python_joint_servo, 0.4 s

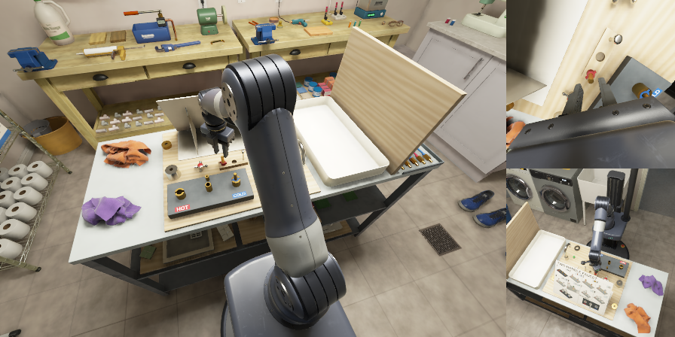R joints -10 43 74 0 63 56, 565 89 100, 0 0 -100, -72 -70 0, 32. Torso joints 523. Base. Head -17 52. Camera 13 132 682, 59 -18 -79, -30 -96 0
arm.servo_j([-0.172, 0.753, 1.294, 0.001, 1.096, 0.969])
arm.gripper.move(0.032)
torso.move(0.523)
base.move(0.000, 0.000, 0.000)
head.move(-0.300, 0.902)

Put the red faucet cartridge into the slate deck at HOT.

arm.servo_j([-0.171, 0.807, 1.319, 0.001, 1.018, 0.968])
base.move(0.000, 0.000, 0.001)
